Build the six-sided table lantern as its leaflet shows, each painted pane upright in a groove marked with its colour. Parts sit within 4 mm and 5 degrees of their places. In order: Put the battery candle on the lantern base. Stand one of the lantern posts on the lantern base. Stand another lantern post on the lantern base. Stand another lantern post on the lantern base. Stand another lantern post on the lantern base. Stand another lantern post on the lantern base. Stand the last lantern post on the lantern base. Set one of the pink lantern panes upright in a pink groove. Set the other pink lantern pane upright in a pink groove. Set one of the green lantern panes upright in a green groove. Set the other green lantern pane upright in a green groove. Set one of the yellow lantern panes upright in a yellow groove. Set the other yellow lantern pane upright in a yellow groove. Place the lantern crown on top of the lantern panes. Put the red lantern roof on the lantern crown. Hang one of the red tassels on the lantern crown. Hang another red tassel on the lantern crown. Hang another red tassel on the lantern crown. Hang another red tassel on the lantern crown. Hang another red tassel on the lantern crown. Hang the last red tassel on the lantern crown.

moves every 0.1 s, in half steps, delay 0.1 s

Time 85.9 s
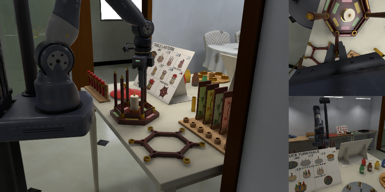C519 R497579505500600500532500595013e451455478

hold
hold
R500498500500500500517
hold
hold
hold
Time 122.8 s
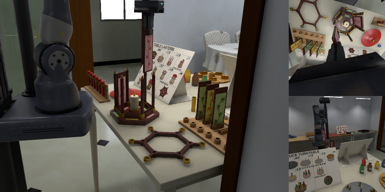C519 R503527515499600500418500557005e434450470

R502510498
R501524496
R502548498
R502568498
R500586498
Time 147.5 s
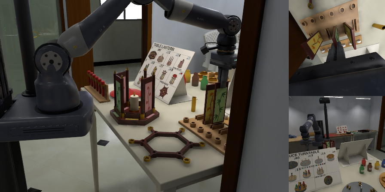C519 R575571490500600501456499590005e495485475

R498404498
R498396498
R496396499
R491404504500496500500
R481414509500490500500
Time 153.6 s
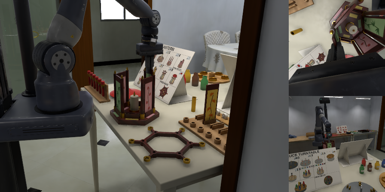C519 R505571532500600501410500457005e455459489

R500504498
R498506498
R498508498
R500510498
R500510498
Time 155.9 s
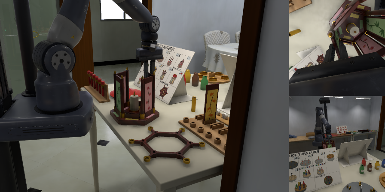C519 R505576532500600500410501457022e457460491

hold
hold
hold
hold
hold
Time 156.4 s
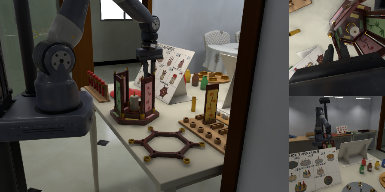C519 R505576532500600500410500457022e457460491

hold
hold
R500500498
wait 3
R500486498
R500472498
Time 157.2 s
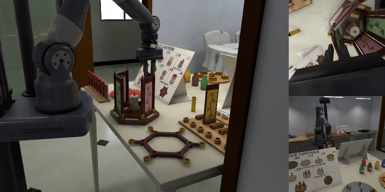C519 R505576532500600500410500457022e457460491

R501458496500502500500
R505450493500504500500
R520452488500514500500
R535462481500526500500
R546474475500532502500
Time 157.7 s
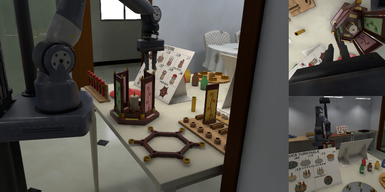C519 R508565531500600500407501465022e454457486

R550484473500536502503
R552492472500538500500
R552494472500536500500
R554496472500536500500
R554500472500538500500
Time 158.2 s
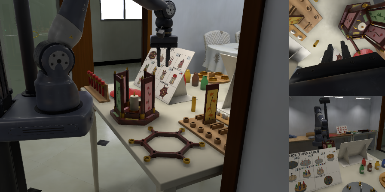C519 R521561524500600501400500494025e459459485

R552502472500538498500
R552502472498538498503
R552502472500536500500
R552504472500536500500
R552506472500536500500
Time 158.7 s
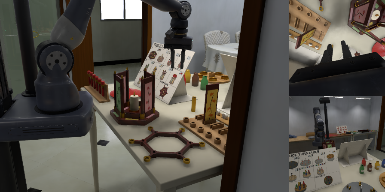C519 R537562517500600500406499533028e470465484

R552506472500536500500
R552508472500538500500
R552508472500538500500
R552510474500538500500
R552510472500538498500
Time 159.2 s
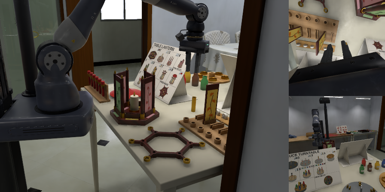C519 R552564510499600500423499564028e481472483

R552510472500536498500
R550512473500536500500
R546514475500534500500
R541514478500530500500
R528512485500520500500
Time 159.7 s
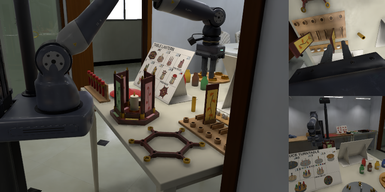C519 R565568504499600500447499585028e489479481

R514510489500512498500
R505504495
hold
hold
hold
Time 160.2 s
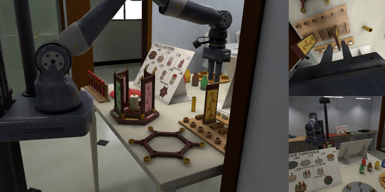C519 R569570501500600500456500590028e492483481

hold
hold
R498496500
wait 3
R498508498
R498518498
R498532498
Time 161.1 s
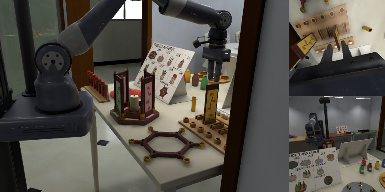C519 R569572501500600500456500590028e493483481

R498538498
R498532498
R498520498
R498508498
hold
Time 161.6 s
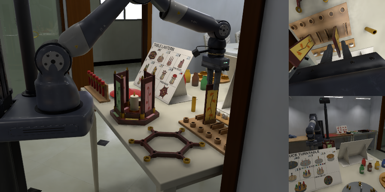C519 R569579501499600500456500590028e494485481

hold
R498498498500500500472
hold
hold
hold
hold
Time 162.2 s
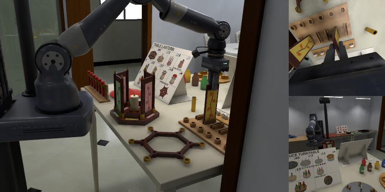C519 R569580501499600500456500590006e495485481

hold
hold
hold
R500486498
R498474498
R498458498
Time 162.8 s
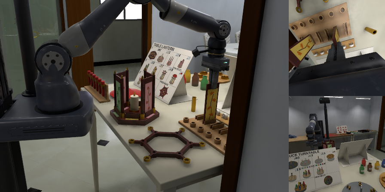C519 R569578501499600500456500590005e494485481

R496444501
R489424504500502500500
R481410508500504500500
R468404514500506500500
R457408520500508500500
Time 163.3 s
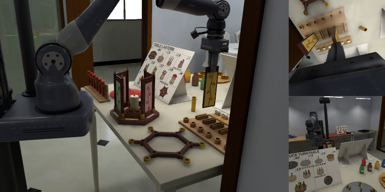C519 R565556503500600500459500591005e486476481

R444416526500510500500
R436426530500512502500
R427434536500514502500
R422442539500514500500
R416450542500516500500
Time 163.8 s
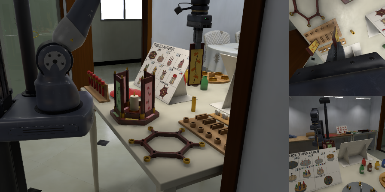C519 R550538512500600500468500595005e474466481

R414458542500516502500
R412464542500516502500
R413470544502518500500
R409474545502518500500
R409480545500516502500
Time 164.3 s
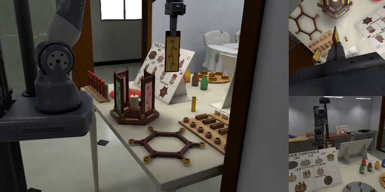C519 R524528525500600500486500599005e452456481

R407484547500518502500
R409488547500518502500
R409492545500518500500
R414498542500516500500
R427502536502514502500
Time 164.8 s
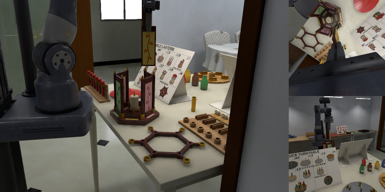C519 R499525538500600499502501600005e440452479

R444504528502510502500
R464504517500506502500
R479506508500504500500
R490504502
hold
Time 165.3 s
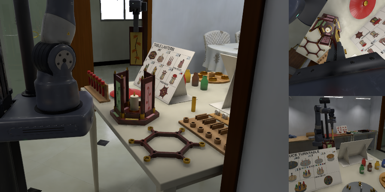C519 R490527543500600500508500600005e437452478

hold
hold
hold
R502500498
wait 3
R500510498
R500526500500502502500
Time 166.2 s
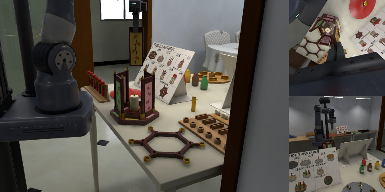C519 R490527543500600500508500600005e437452479

R500548500
R500570498
R500586498
R500594498
R500596498
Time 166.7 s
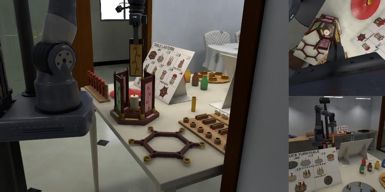C519 R490545543499600500509500600005e441453484

R500594498
R500582498
R500564498
R500544498
R500526498
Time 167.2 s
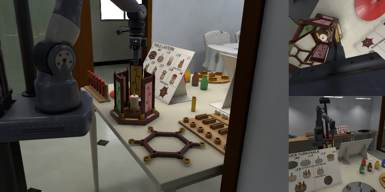C519 R490567543499600500509500600005e448457492

R500512498
hold
hold
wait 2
R499500496
hold
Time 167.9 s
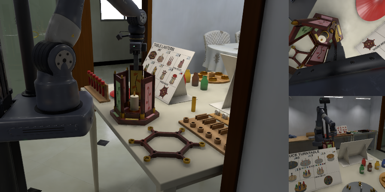C519 R490570543499600500509500600005e449458492

R499502496
R500504498
R500504498
R500504498
R500504498
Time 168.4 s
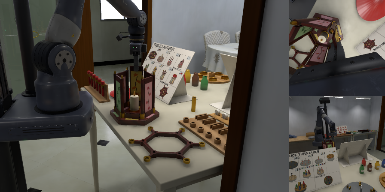C519 R490571543499600500509500600005e449458493

R500506498
R500506498
R498506498
R500508498
R500510498
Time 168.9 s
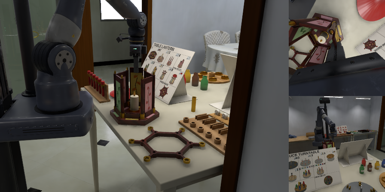C519 R490573543499600500509500600005e450459494

R499510496
R499510496
R500510498
R500506498
R500502498
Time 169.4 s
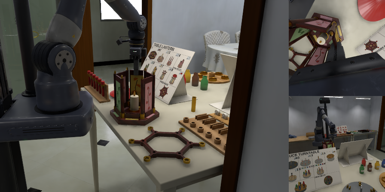C519 R490576543499600500509500600005e451459495

hold
hold
R500498498500500500517
hold
hold
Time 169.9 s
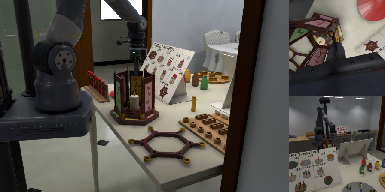C519 R490576543499600500509500600017e451459495

hold
hold
hold
hold
hold
R500488498
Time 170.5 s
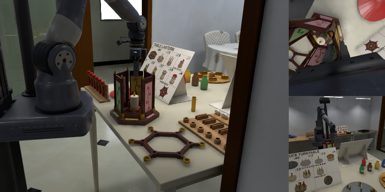C519 R490576543499600500509500600022e451459495

R499474496
R501456496
R506444491500498500500
R524444477500494500500
R546452461500492500500
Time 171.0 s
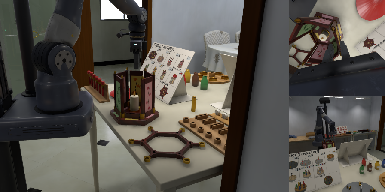C519 R492565541499600500507500600022e447456489

R565466445500490500500
R576476437500488500503
R581484432500486500500
R583492432500486498500
R583496432500486498500
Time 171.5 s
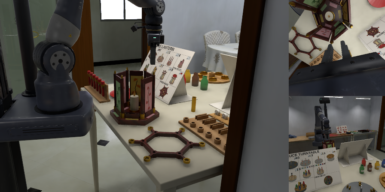C519 R513559525499600501495499600025e453456483

R581500432500486500500
R585504430500486498500
R585506430500486498503
R583506432500486498500
R582506434498488498500
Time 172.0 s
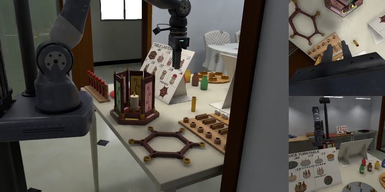C519 R536560506499600501482499598028e467461479

R581508432498488498500
R581510432500486500500
R581512432500486500500
R583514432500486498500
R582514434500486498500
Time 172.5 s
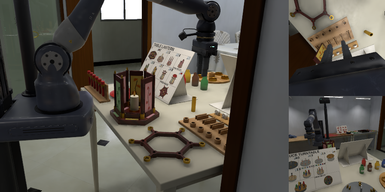C519 R557563490499600500471499596028e480469475

R580514435500488498500
R578518435500488498500
R574518438500488498500
R565516445500488498500
R551514456500492498500
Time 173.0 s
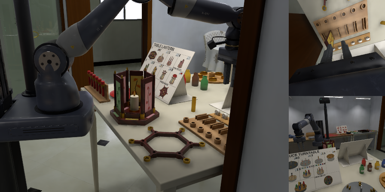C519 R580568472499600501458499591028e499488467

R531512472500494498500
R518510485
R507504493
R502500498
hold
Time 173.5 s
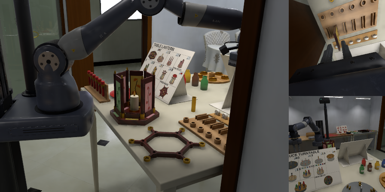C519 R586570467500600501456499590028e502494465

hold
hold
hold
R496498501
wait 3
R498506500
R498518500
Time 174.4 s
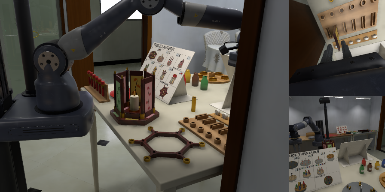C519 R585570468500600500456500590028e502494465

R498532500
R500538498
R500530498
R498518498
R498508500
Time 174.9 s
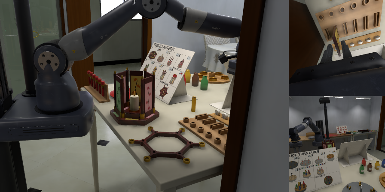C519 R586579468500600500456500590028e504496465

R498502500
hold
R498498498500500500472
hold
hold
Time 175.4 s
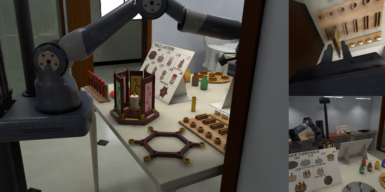C519 R585579468500600500456500590019e504496465

hold
hold
hold
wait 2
R498486500
R498470500
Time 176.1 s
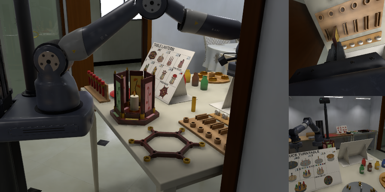C519 R585579468500600500456500590005e504496465

R494452501
R488440502500502500500
R471424509500506500500
R451418519500508502500
R432418527500510500500
